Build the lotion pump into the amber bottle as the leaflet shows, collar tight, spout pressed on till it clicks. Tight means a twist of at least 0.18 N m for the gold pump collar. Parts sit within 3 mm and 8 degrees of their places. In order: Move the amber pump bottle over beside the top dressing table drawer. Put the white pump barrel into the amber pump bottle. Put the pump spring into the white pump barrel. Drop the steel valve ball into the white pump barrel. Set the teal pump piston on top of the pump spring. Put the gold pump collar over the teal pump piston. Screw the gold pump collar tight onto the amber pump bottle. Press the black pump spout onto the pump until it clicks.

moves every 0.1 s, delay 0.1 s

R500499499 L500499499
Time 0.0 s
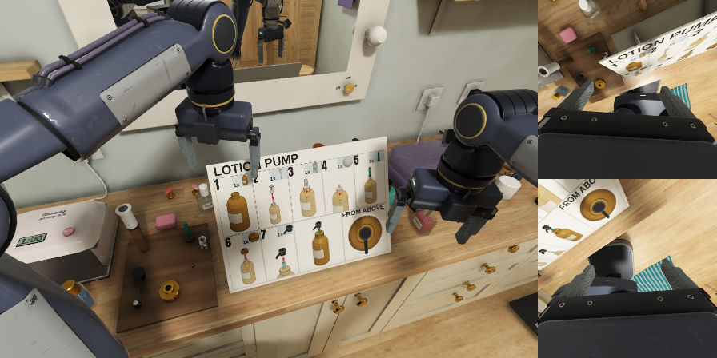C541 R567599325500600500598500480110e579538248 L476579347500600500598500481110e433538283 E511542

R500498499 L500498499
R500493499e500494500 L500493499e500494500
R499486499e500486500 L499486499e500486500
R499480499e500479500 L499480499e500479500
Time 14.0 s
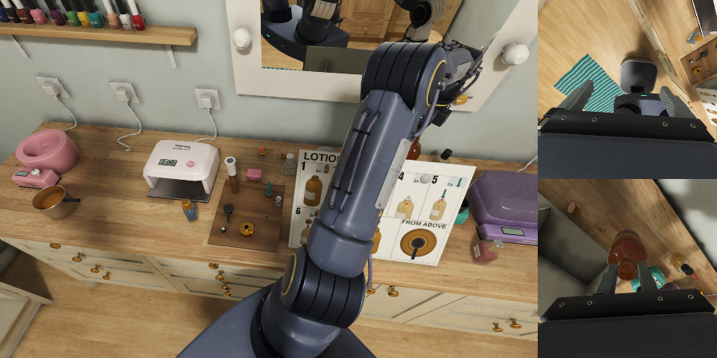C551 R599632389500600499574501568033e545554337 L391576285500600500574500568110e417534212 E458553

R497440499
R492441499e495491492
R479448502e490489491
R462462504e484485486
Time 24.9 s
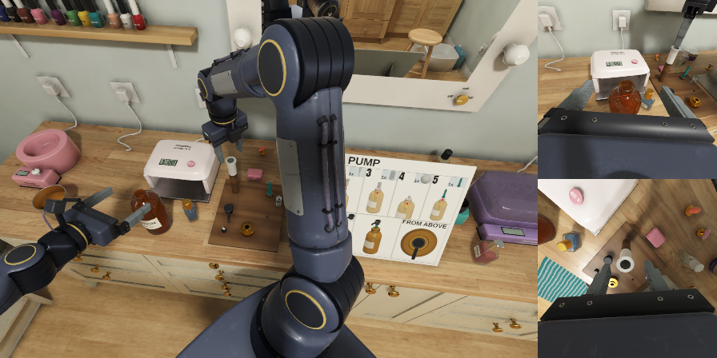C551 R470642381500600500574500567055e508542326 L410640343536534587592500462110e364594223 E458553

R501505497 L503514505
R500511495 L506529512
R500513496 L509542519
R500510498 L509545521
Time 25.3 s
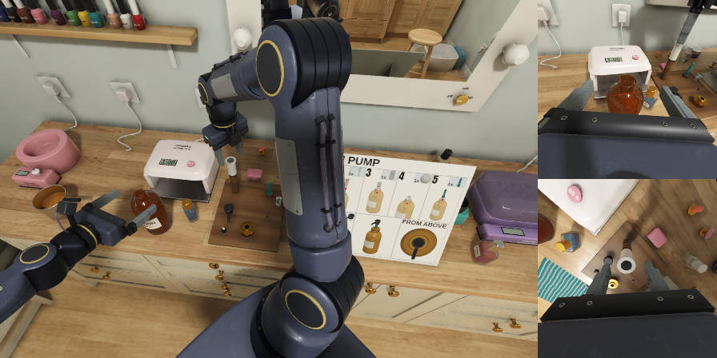C551 R469645380500600500574500567055e508543327 L411648347536533587592500461110e363600226 E458553

R501505499 L508537516
L506526511
L503512505
L501504501
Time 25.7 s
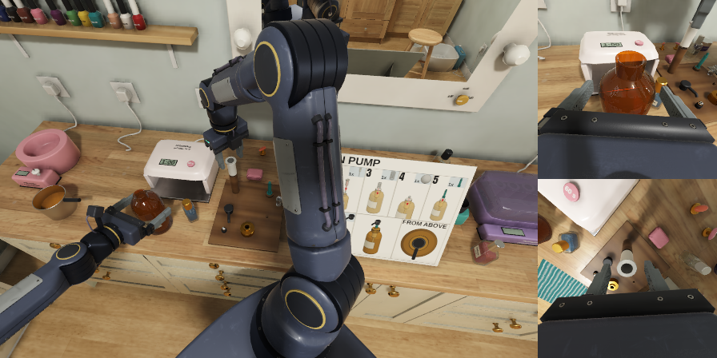C551 R470647380500600500574500567055e507543327 L414662354536533587592500461110e363616234 E458553

hold
hold
R500500499500500500472 L500498499500500500462
hold
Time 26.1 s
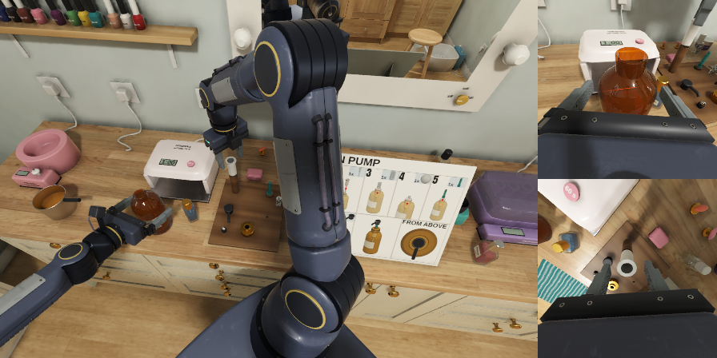C551 R469647380500600500574500567055e507543327 L414663354536534587592500462110e363617235 E458553

hold
hold
hold
hold
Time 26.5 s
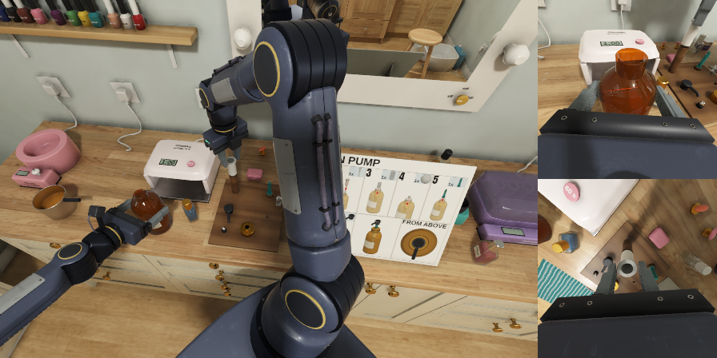C551 R469647380500600499574500567032e507543327 L414663354536534587592500462082e363617235 E458553

hold
hold
R501497499
R501486499
R500473499
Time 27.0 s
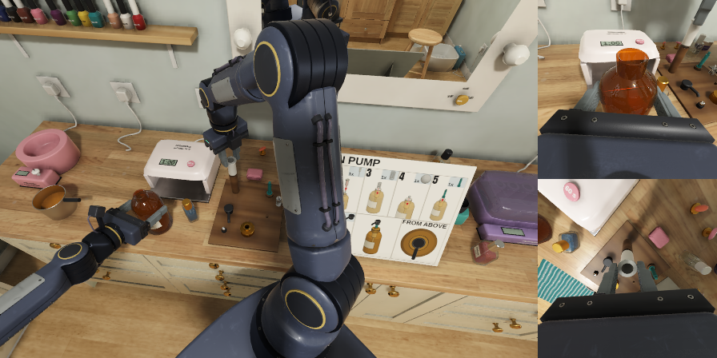C551 R469647380500600499574500567031e507543327 L414663354536534587592500462078e363617235 E458553

R500463499
R501459499
R501458499
R498457498
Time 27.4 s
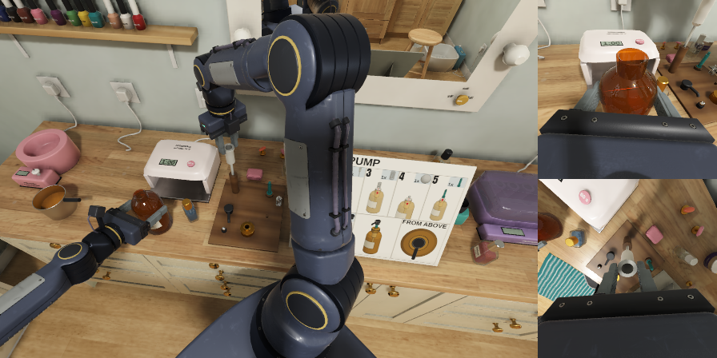C551 R469632380500600500574500567031e511540323 L414663354536534587592500462078e363617235 E458553

R485460491
R471464484
R460471478
R455476476
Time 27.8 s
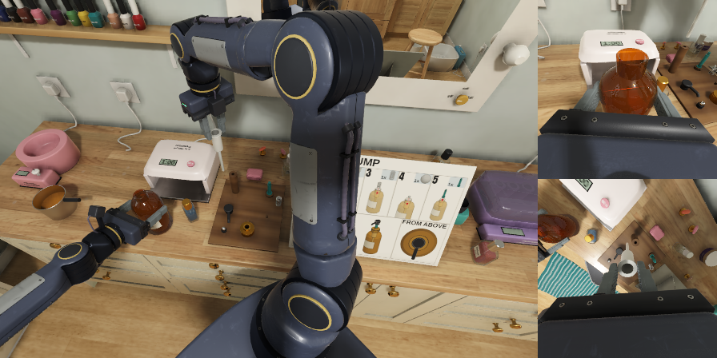C551 R461616376500600500574500567031e513538319 L414663354536534587592500462078e363617235 E458553

R452479474
R452481474
R453483474e470504494
R452484474
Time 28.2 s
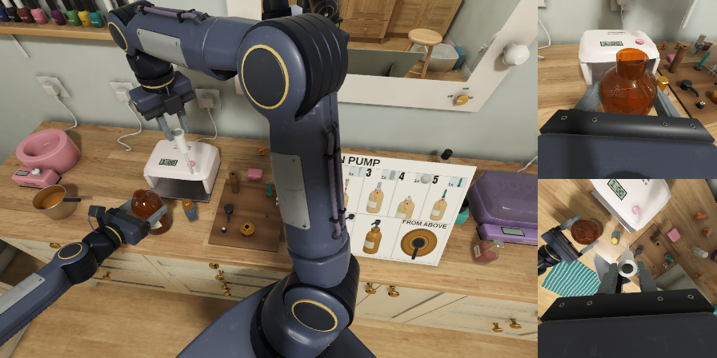C551 R441607365500600500574500567031e504538317 L414663354536534587592500462078e363617235 E458553

R451486473
R451487474
R456492476
R463499480
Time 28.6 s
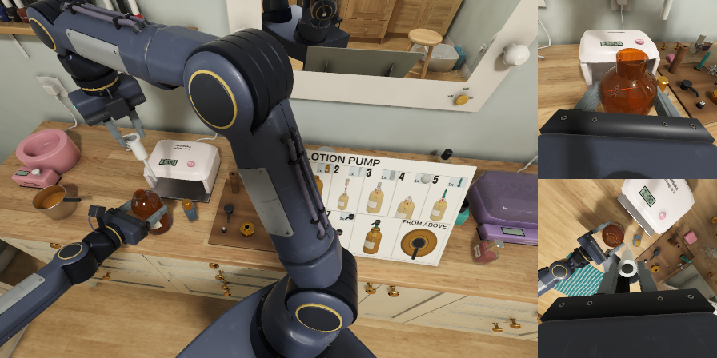C551 R421602355500600500574500567031e490541315 L414663354536534587592500462078e363617235 E458553

R479519488
R492538495
R501550499
R502549500
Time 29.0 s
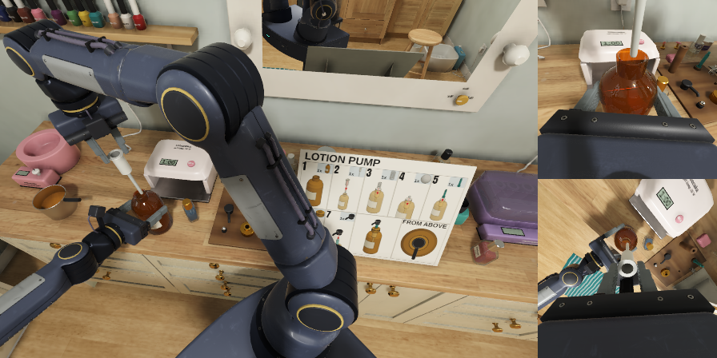C551 R413612351500600499574500567031e482545314 L414663354536534587592500462078e363617235 E458553

R502539499
R502525500
R502512499
hold
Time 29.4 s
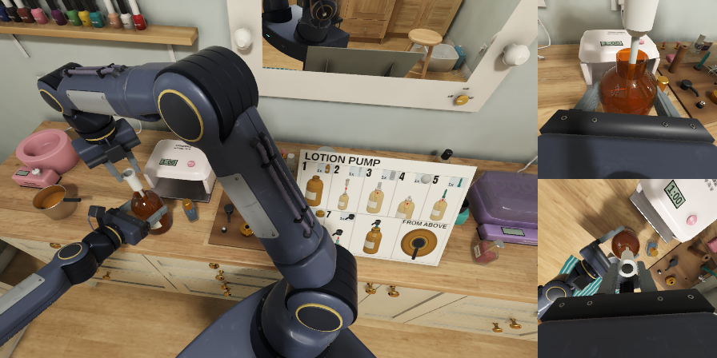C551 R413627350500600499574500567031e481547316 L414663354536534587592500461078e363617235 E458553

hold
R501499500
R501500500
R499502498
R498505495
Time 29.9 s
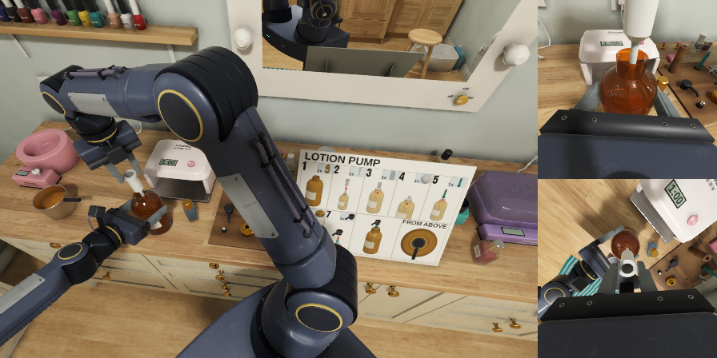C551 R413627350500600499574500567031e480547316 L414663354536534587592500462078e363617235 E458553

R498511495
R500516498
R501523500
R502528500
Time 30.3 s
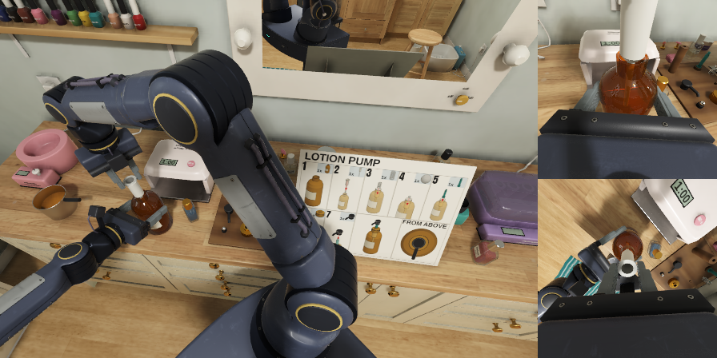C551 R412633349500600500574500567031e479548316 L414663354536534587592500462078e363617235 E458553

R502527499
R502522499
R501516499
R501510500
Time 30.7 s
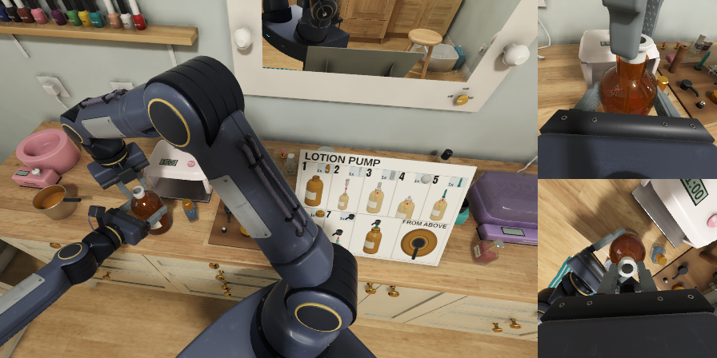C551 R412644349500600499574500567031e476550317 L414663354536534587592500462078e363617235 E458553

R501504500
hold
hold
R501500499500500500510
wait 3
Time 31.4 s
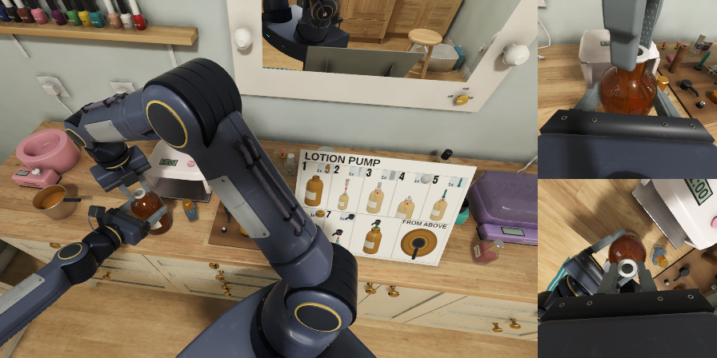C551 R412645349500600500574500567031e475551318 L414663354536534587592500462078e363617235 E458553

hold
hold
R502493500500501500500
R504481500501503500500
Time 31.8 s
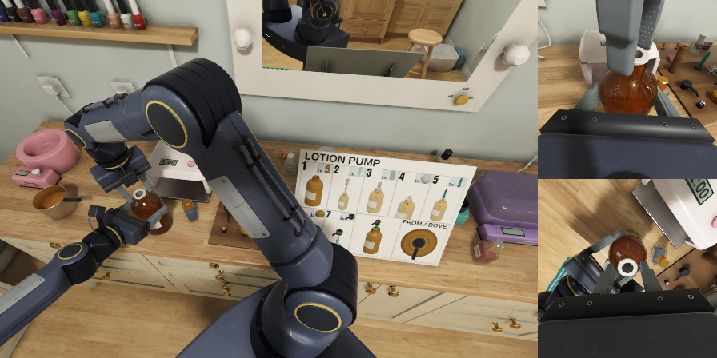C551 R412646349500600499574500567041e475551318 L414663354536534587592500462078e363617235 E458553

R515479503501512501500
R535487506501526501500
R550499509502537501500
R555503510503540501500
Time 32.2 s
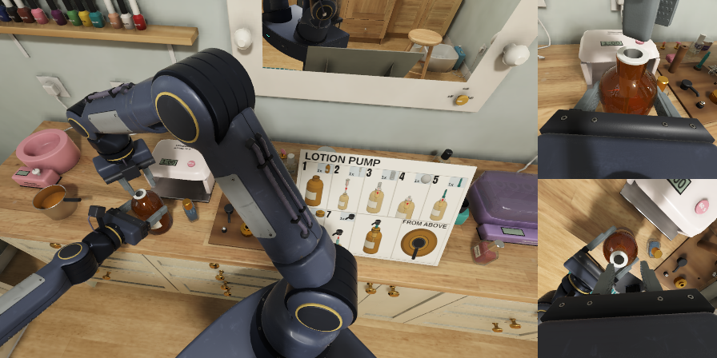C551 R419640351500600501585500553041e481546316 L414663354536534587592500461078e364617235 E458553

R554506511504540501500
R554507511505540500500
R556508511505541499500
R556509511505541499500e510492487
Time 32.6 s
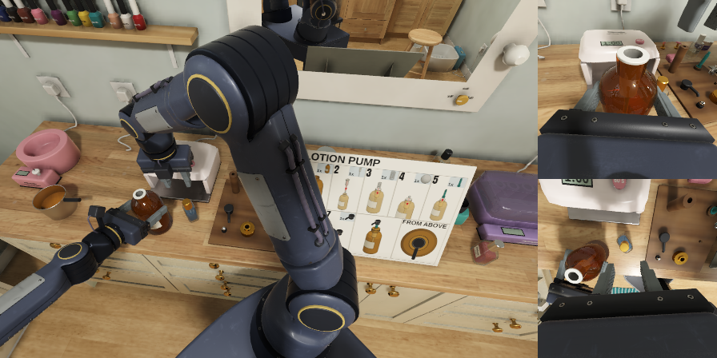C551 R441642355500600506600500497041e492539311 L414663354536534587592500461078e363617235 E458553

R556510510505541498500
R555511509504541497500
R554512509504540497500
R554514509504540497500
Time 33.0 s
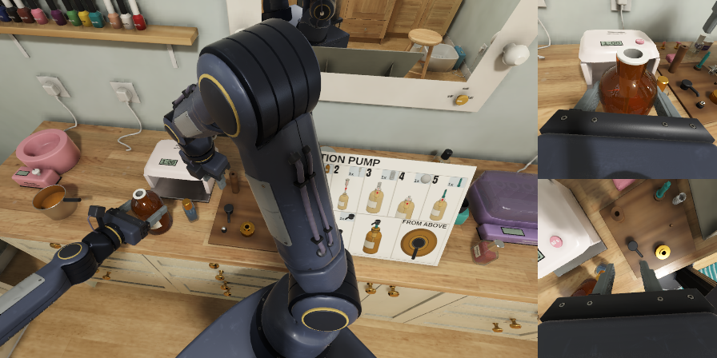C551 R464646360508599510582500442041e495536307 L414663354536534587592500461078e363617235 E458553

R553515508503539496500
R553517508502540495500
R552521508501541495500
R548524506501540496500
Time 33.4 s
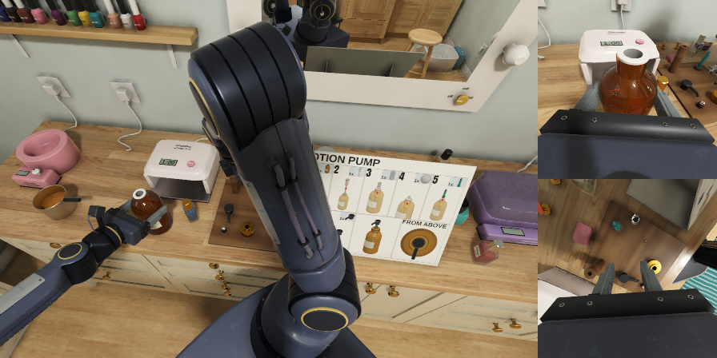C551 R486653364518598507536500407041e492538308 L414663354536534587592500462078e363617235 E458553

R544529505501541497500
R533532503500539498500
R521531501500532499500
R509524500500518500500
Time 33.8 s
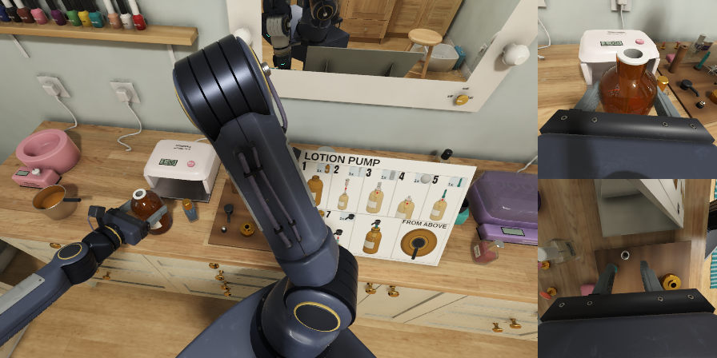C551 R503665366524597495478500402041e484547320 L414663354536534587592500462078e363617235 E458553

R503515499501507500500
hold
R500501499500500500500
hold
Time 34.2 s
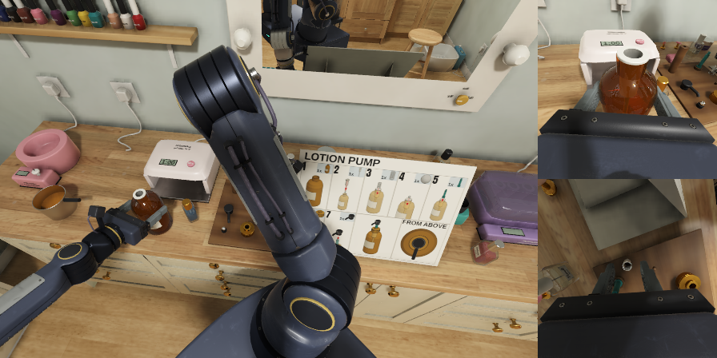C551 R506672366523597491462500408041e481552326 L414663354536534587592500462078e363617235 E458553

R500499499
R500503499
R500509500
R501513501
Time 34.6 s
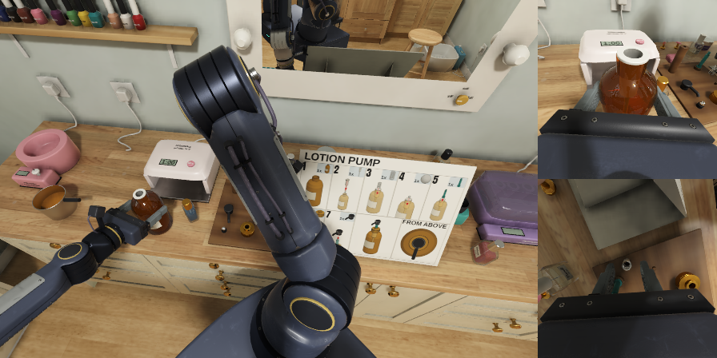C551 R505673366523597491462500408041e481553326 L414663354536534587592500462078e363617235 E458553

R501513500
R501509499
hold
R500500499
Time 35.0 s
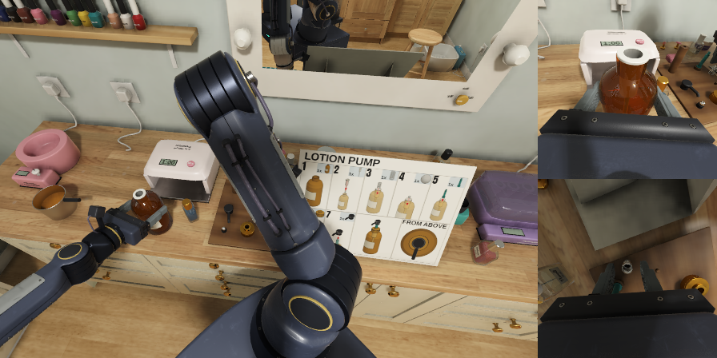C551 R506678366523597491462500408041e480556330 L414663354536534587592500462078e363617235 E458553

hold
hold
R501500499500500500467
hold
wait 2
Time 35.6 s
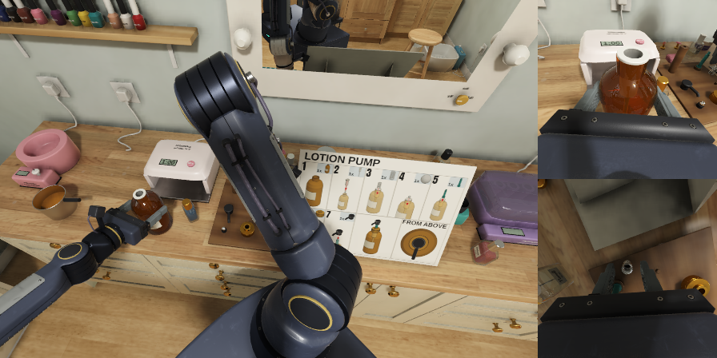C551 R506678366523597491462500408040e480556330 L414663354536534587592500462078e363617235 E458553

hold
hold
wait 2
R500492500
R499479500500499501500
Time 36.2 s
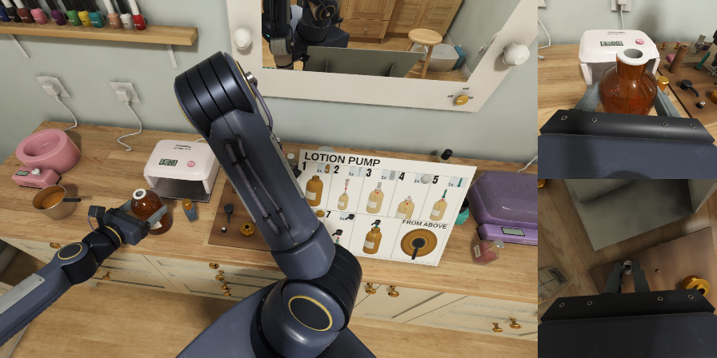C551 R506678366523597491462500408017e480556330 L414663354536534587592500462078e363617235 E458553

R494466498500495501500
R485457497500489500500
R474456496500484499500
R465459494500483499500
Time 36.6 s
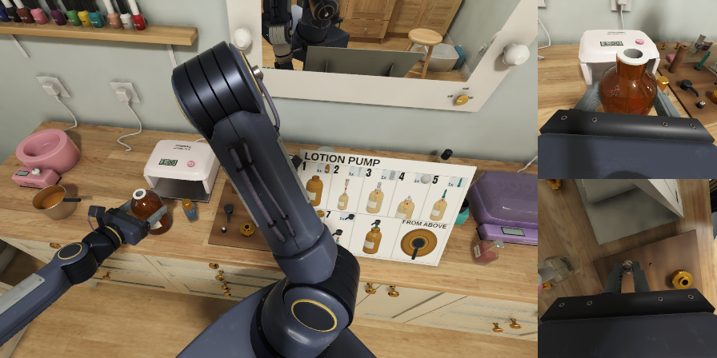C551 R502666366522597493469500405017e482548321 L414663354536534587592500462078e363617235 E458553

R459464493500483500500
R455469492500483500500
R453474492500483500500
R451477491500483500500
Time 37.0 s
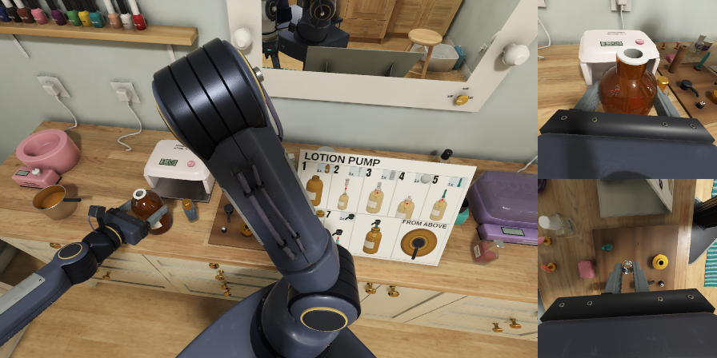C551 R486651364524597499493500400017e483542307 L414663354536534587592500462078e363617235 E458553

R450479492500483500500
R449481491500483500500
R448483491500483500500
R448485491500483500500
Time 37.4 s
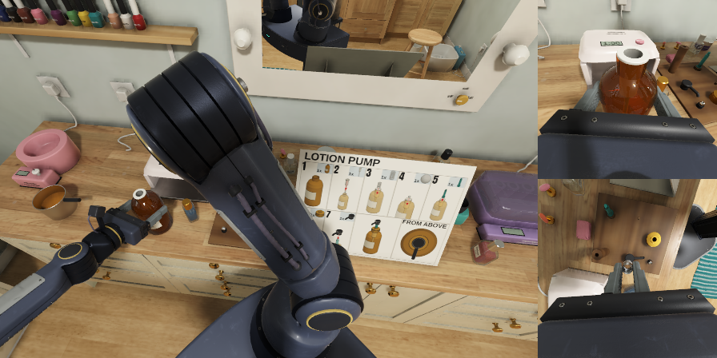C551 R465642360524597505518500402017e480541299 L414663354536534587592500462078e363617235 E458553

R447487491500483500500
R446488491500483501500
R448489491499484501500
R448491491499484501500
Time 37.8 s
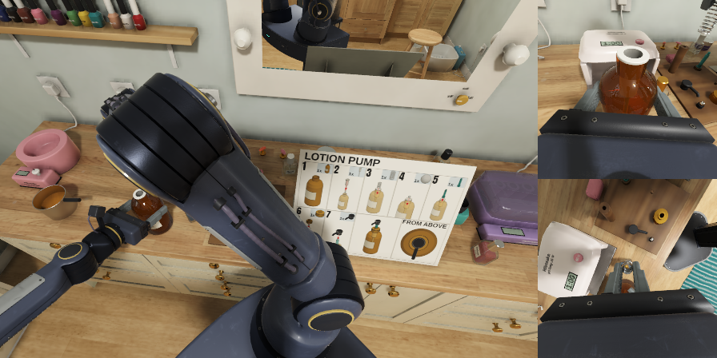C551 R443636356522597510541500409017e474544296 L414663354536534587592500462078e363617235 E458553

R448493492500483500500
R451496492501483500500
R464501494500486501500
R479508496500492501500
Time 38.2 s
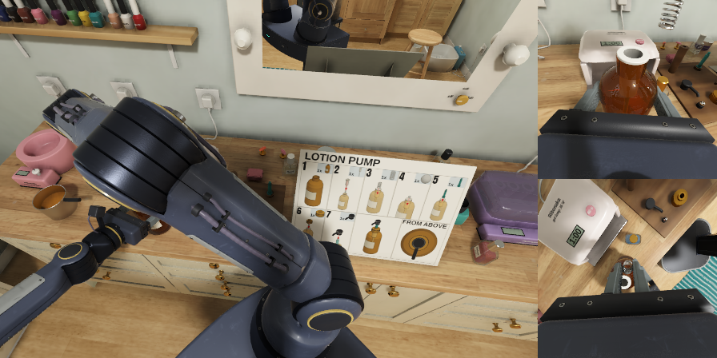C551 R421633353520597515562500421017e466550296 L414663354536533587592500461078e364617235 E458553

R493509499500497501500
R499505499
hold
hold
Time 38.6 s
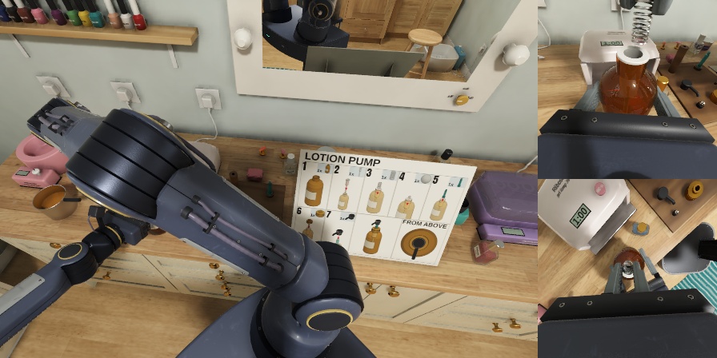C551 R415636352518597516568500426017e463553296 L414663354536534587592500462078e364617235 E458553

hold
hold
hold
R502499501
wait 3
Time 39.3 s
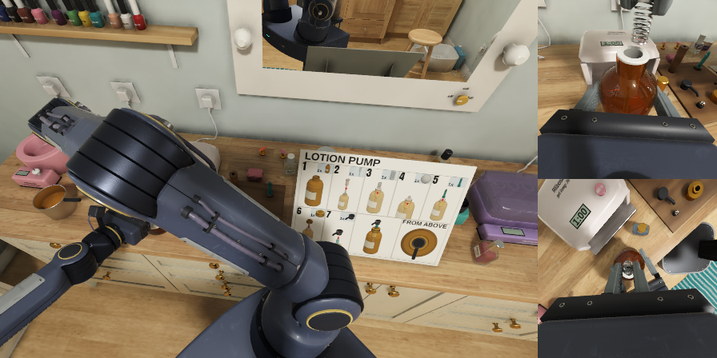C551 R415636352518597516567500426017e463553296 L414663354536534587592500462078e364617235 E458553

R498500496
R495501492
R495500492
R497500495
R499500497
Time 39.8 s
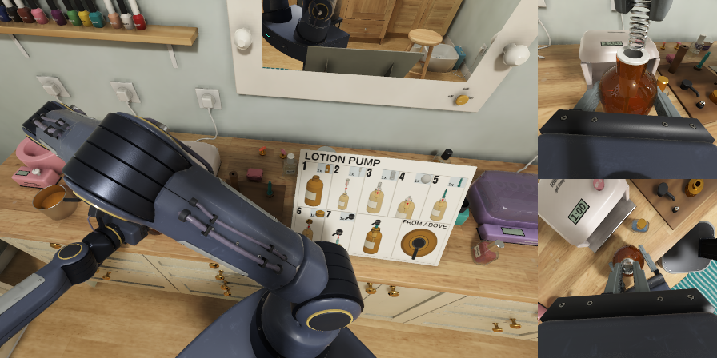C551 R413637350518597516567500426017e462554295 L414663354536533587592500462078e364617235 E458553

hold
hold
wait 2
R501500500
R501502500
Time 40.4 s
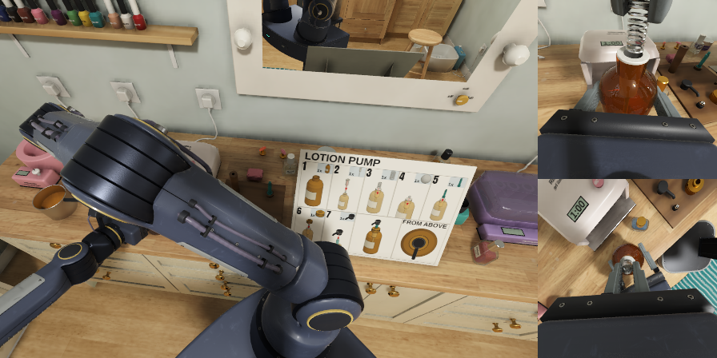C551 R413637350518597516567500426017e462554295 L414663354536534587592500462078e364617235 E458553

R501503500
R502504499
R502505499
R501505499
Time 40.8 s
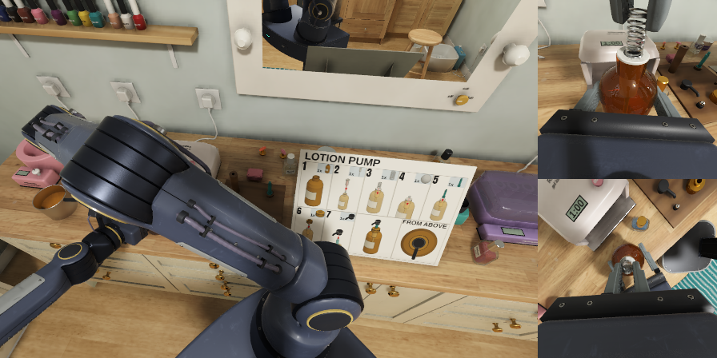C551 R413638350518597516567500426017e462554295 L414663354536534587592500462078e364617235 E458553

R501505500
R501504500
R501504500
R501504500
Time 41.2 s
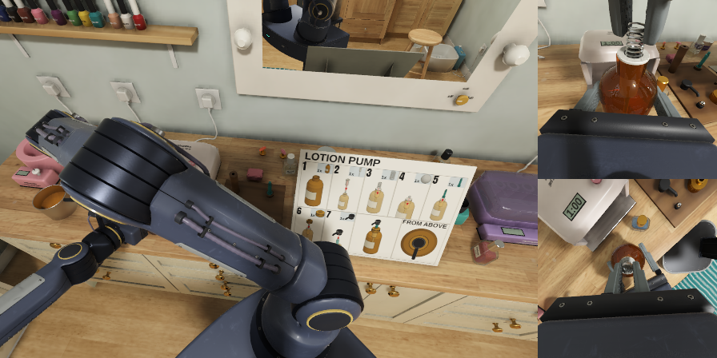C551 R413641350518597516568500426017e461555295 L414663354536534587592500462078e364617235 E458553

R501505500
R502505499
R502505499
R501503500
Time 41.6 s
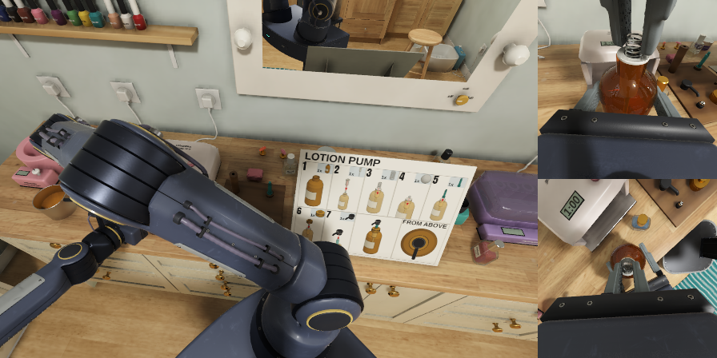C551 R413643349518597516567500426017e460556295 L414663354536534587592500462078e364617235 E458553

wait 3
R502500499500500500519
hold
hold
R501499500
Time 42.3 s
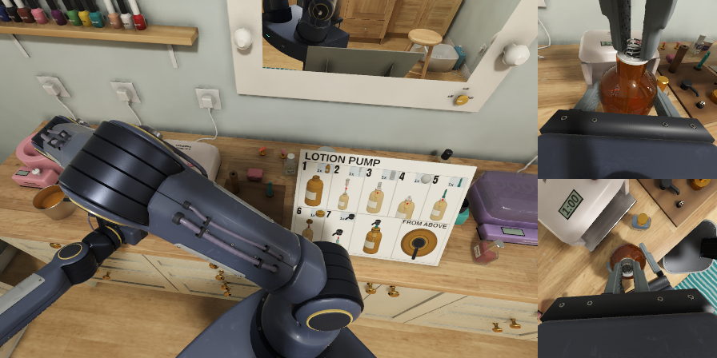C551 R413644350518597516567500426017e460556295 L414663354536534587592500462078e364617235 E458553

hold
hold
R502492499
R504480499500499500500
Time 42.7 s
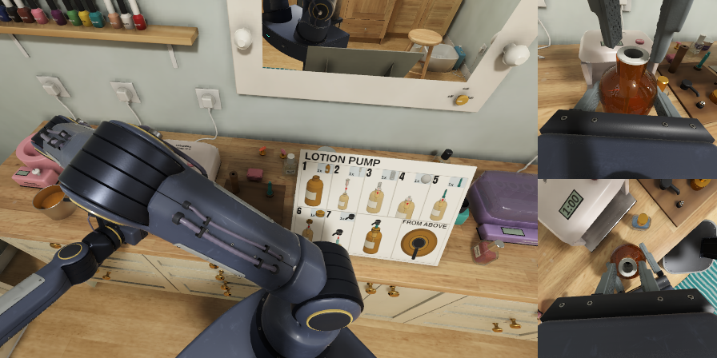C551 R413644350518597516567500426036e460556296 L414663354536534587592500462078e364617235 E458553

R515473498500498501500
R533474496499498502500
R548480494497497503500
R554488493496497503500
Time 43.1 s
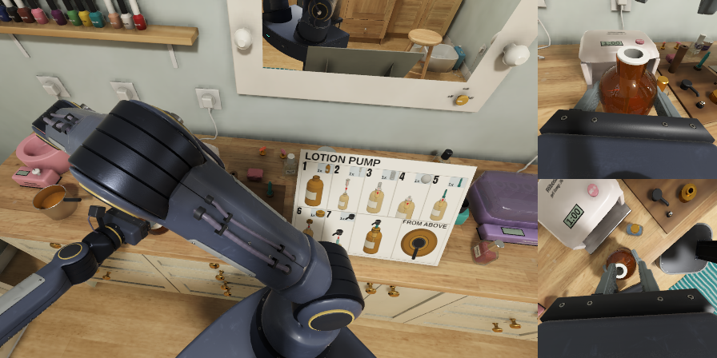C551 R422634348515598516569501428036e467549294 L414663354536533587592500461078e364617235 E458553

R554497493496497503500
R553505493496497504500
R552514493496497504500
R548524493496497503500
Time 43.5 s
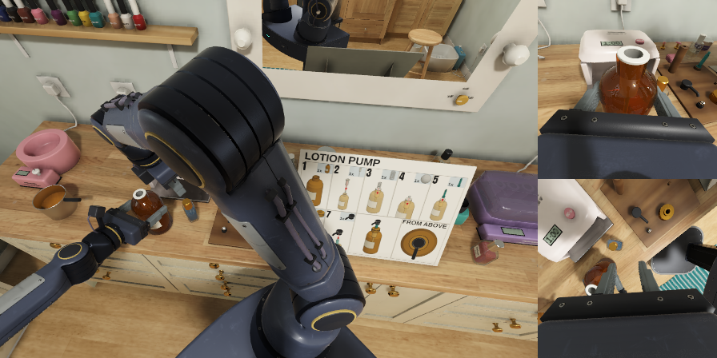C551 R443634346509599511573501431036e487537294 L414663354536534587592500461078e363617235 E458553

R542534493495497503500
R533542494495497504500
R526548495496497504500
R518550496496497503500
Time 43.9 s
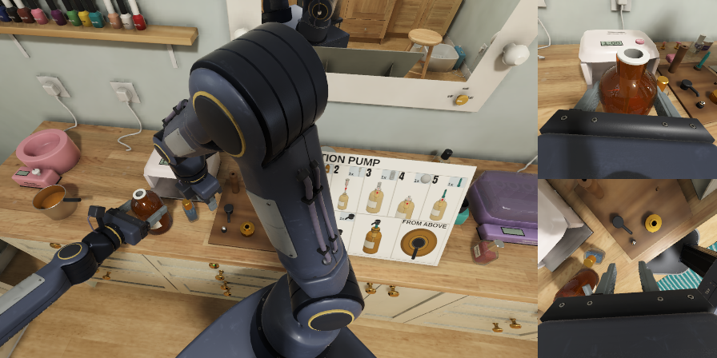C551 R459649343503600504576500435036e496535299 L414663354536534587592500462078e363617235 E458553

R512550497496497503500
R508548498497497502500
R504539499499497501500
R501528499
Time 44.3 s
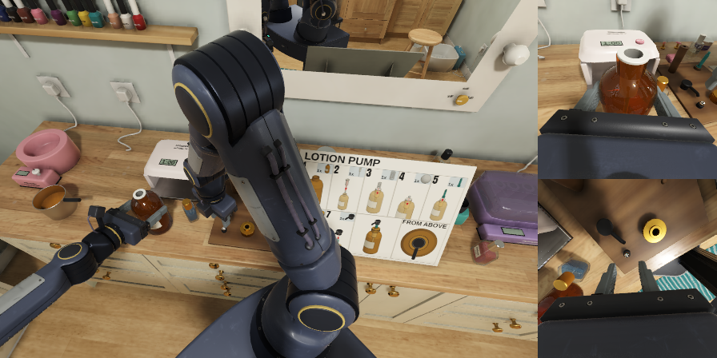C551 R463670342501600500579499438036e487541312 L414663354536534587592500461078e363617235 E458553

R501516499
hold
hold
R500499500
